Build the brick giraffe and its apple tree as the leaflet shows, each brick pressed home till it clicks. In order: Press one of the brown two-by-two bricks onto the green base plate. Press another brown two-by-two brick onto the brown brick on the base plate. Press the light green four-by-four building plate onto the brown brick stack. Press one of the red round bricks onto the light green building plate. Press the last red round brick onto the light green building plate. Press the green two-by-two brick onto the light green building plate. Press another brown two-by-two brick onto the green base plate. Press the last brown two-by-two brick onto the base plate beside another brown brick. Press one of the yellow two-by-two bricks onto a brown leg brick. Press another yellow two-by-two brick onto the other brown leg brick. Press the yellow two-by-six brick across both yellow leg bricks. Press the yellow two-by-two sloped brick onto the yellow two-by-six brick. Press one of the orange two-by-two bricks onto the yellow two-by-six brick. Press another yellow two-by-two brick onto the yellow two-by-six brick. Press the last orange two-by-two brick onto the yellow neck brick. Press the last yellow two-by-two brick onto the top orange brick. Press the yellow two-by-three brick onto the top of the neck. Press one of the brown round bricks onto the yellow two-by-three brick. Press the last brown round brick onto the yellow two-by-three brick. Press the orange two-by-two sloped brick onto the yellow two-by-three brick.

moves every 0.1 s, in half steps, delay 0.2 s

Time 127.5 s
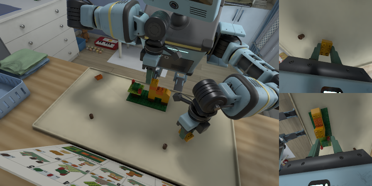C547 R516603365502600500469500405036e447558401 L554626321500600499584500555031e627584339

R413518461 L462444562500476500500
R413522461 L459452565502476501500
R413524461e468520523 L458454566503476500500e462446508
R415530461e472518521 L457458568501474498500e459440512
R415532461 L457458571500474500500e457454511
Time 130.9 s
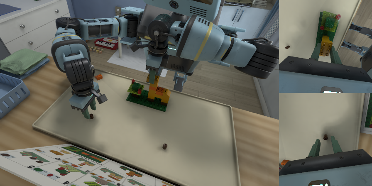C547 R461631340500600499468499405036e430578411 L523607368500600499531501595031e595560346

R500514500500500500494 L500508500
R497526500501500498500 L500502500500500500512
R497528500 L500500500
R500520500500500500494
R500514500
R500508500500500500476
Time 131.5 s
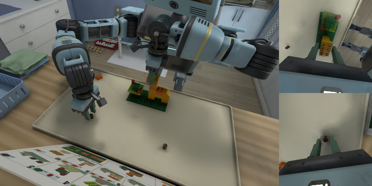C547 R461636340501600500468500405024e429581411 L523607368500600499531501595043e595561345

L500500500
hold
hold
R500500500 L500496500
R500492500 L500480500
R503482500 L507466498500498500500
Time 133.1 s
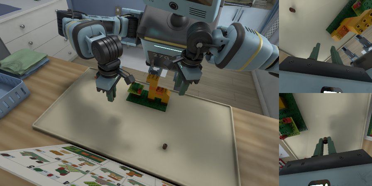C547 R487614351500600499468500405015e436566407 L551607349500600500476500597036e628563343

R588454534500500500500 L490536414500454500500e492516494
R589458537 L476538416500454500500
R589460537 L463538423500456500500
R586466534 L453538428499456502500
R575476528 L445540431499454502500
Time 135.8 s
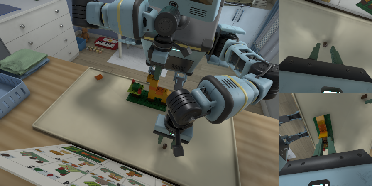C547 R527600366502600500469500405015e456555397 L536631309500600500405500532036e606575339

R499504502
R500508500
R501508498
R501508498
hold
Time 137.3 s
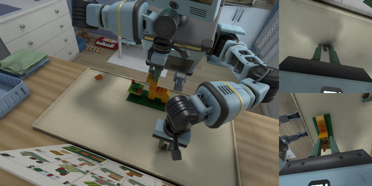C547 R527602366501600500469500405027e455555397 L536637309500600500405500532024e606578339

hold
hold
R500496500 L500498500
R500480500 L500492500
R495466503 L502482501
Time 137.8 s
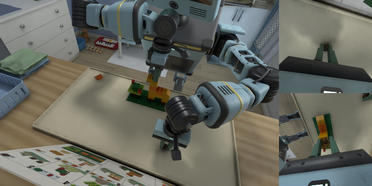C547 R527602366501600500469500405027e455555397 L536637309500600500405500532015e606578339

R469476516500504500500 L508466512
R442496530500508500525e444498539 L515452526
R426512540500512500500e432508548 L522442542501500498500
R420520543500514500500e427516554 L529434555e540456508
R420526543502516501500e429522558 L527434564e542456509
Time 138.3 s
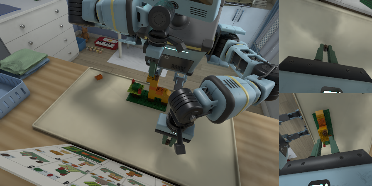C547 R518598371502600499465500406033e446554404 L538629312499600500405500532015e611573340

R422528542502516501500e435524560 L522436568e532460511
R423530540502514501500e436528564 L517440571e524464512
R422532542502514501500e440532570 L510438573e518462512
R422532542502516501500e443536572 L503440575
R423534540500516500500e448536579 L497442576501500498500
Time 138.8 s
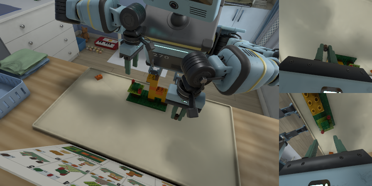C547 R496605382501600499452500412052e427562422 L544611330500600500405500532015e620562343

R423536540500516500500 L489446579
R423536540502514501500 L481450580
R424538538502514501500 L472454578
R426542540502516501500 L465462577
R428546539500516500500 L453478575
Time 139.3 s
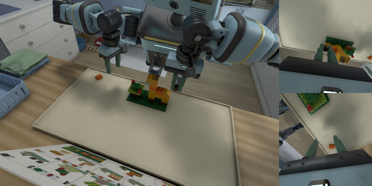C547 R475615394501600500440500420052e415573445 L541596352500600500405500532015e615551347

R434548536500514500500 L447494570
R447546526502514501500 L455518551e446512499
R463542519502514501500 L470534530e461526491
R482530509499512502500 L487534510
R495518503499506502500 L496522502
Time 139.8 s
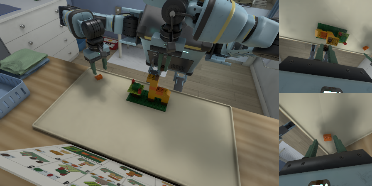C547 R457628403501600500429501430052e412584466 L529594369500600500405500532015e601551349

R500508500 L500512500
R500502497500502500500 L500506500
hold
hold
hold
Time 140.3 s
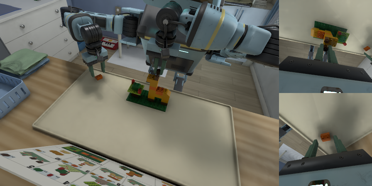C547 R456631404500600500425500433052e412585467 L528598370500600500405500532015e601552348

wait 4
L498504496
L499508492
L499510492
L498510496498500499500
L498506499
L500504500
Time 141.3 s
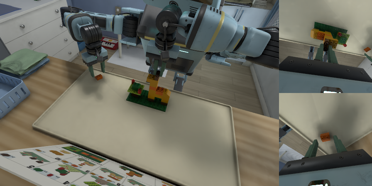C547 R456631403500600500426500433052e412585467 L528600369500600500405500532015e601553347

L501504498
L500506500
L500508500
R500500500 L500510500
hold
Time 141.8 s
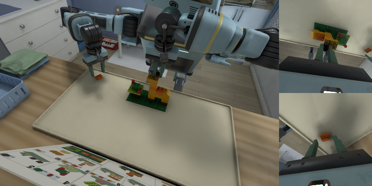C547 R456631404500600500426500433052e412585467 L528601369500600499405500532015e601554347

hold
R500512500500500500494 L500502500
R500522500 L500500500500500500512
R500524500
R500522500500500500494
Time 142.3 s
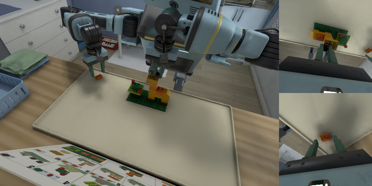C547 R456633404500600500425500433046e412585467 L528602369500600499405500532015e600554347

R500516500
R500508500
hold
hold
R500500500500500500460
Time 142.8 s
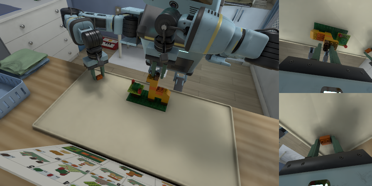C547 R456637403500600500425500433040e412586467 L528602369500600499405500532027e600554347

hold
hold
hold
R500498500 L500496500
R500492500 L500480500
R504484498 L504466498
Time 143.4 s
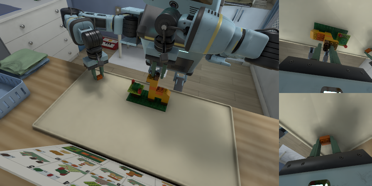C547 R456637403500600500425500433031e412586467 L528602369500600499405500532027e601554347

R515468491500496500500 L524466484
R530454486502492501500e500472459 L546474463500500500533e551496495
R550446474502488501500e504460436 L559492450e567506491
R565444465500484500500 L566510448e571516489
R574444460500482500500 L566520448
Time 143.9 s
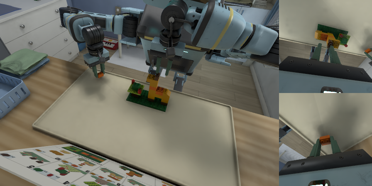C547 R461629401500600500428500430031e412581458 L535594363500600499405500532039e610552347

R580446460500482500500 L565524447
R584448458501484498500 L563528449
R585450456501484498500e545450405 L563530449
R584454458498482499500e554450412 L564530451500500500500
R586456459498482499500e556456419 L561530452
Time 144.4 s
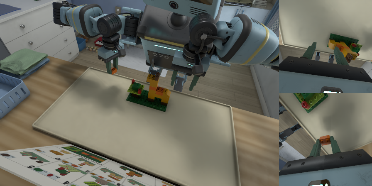C547 R482614390500600501441500420031e421567431 L553601349500600499405500532060e629561344

R588456456500484500500e566456420 L554528457
R588458453500484500500e574460423 L545524464
R587462455498482499500e575468432 L529514477500500500500
R585466456498482499500e574474439 L515506489
R573478465500484500500e566480451
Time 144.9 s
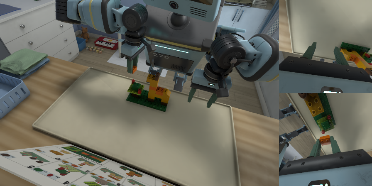C547 R506602378500600500455500411031e439556409 L567608338500600500405500532060e642567346

R554490472500484500500
R530502483498486499500
R511510493498492499500
R503510500
L500500500
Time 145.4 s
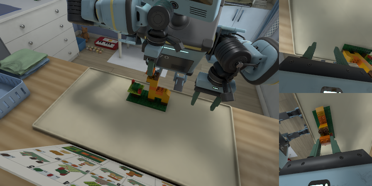C547 R521598370500600500468500405031e451554401 L568609337500600500405500532060e643568346

R500502500
hold
hold
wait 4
R504504498
R507508498500500497500
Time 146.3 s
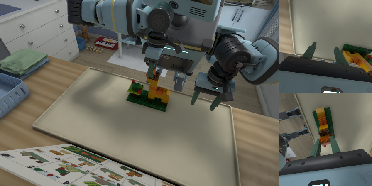C547 R522599370500600500468500405031e451554400 L568609337500600500405500532060e643568346

R505510497
R501508498
R500506500
R499506502
R499508502
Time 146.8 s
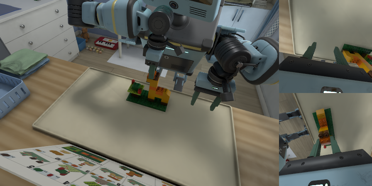C547 R523601370501600500469500405031e451555400 L568609337500600500405500532060e643568346

R500512500
R500518500
R500520500
R500516500
hold
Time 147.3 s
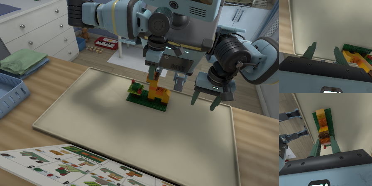C547 R523602370501600499469500405031e451556399 L568609337500600500405500532060e643568346

hold
R500508500
R500502500502500501512
R500500500
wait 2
R500496500
R500480500
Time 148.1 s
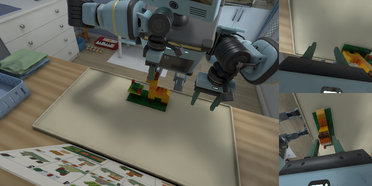C547 R523602370501600500469500405043e451556399 L568609337500600500405500532060e643568346

R497462500
R475454502
R449456502500500500517
R422470503e450500542
R408482504e439510548
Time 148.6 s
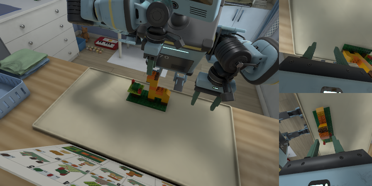C547 R517593370501600500468500405043e448553403 L568609337500600500405500532060e643568346

R402490505e438518550
R401496504e442522551
R401502504502498501500e447524552
R400504505e449528552
R401504504e455526551
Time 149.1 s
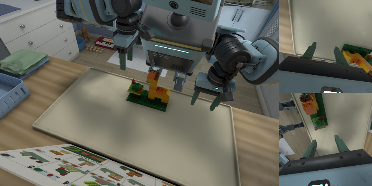C547 R490590371501600500469500405060e432558417 L568609337500600500405500532060e643568346

R405506505e462524549
R419506503
R438506503
R460504501
R482502500
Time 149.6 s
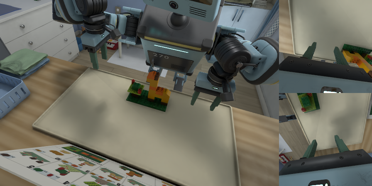C547 R467592372500600500469500405060e422565429 L568609337500600500405500532060e643568346

R493500499
hold
R500500500
hold
hold
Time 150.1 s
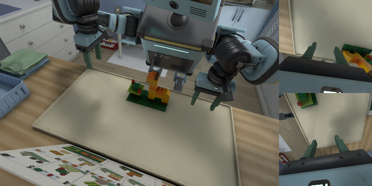C547 R464592372500600500469500405060e422566430 L568609337500600500405500532060e643568346

hold
hold
hold
hold
hold
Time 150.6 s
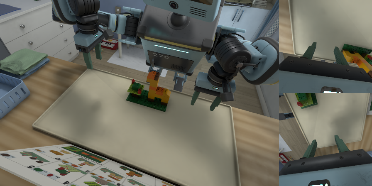C547 R464592372500600500469500405060e422565430 L568609337500600500405500532060e643568346

hold
hold
hold
hold
hold
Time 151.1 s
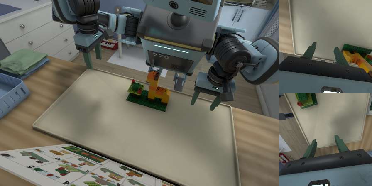C547 R464592372500600500469500405060e422565430 L568609337500600500405500532060e643568346

done
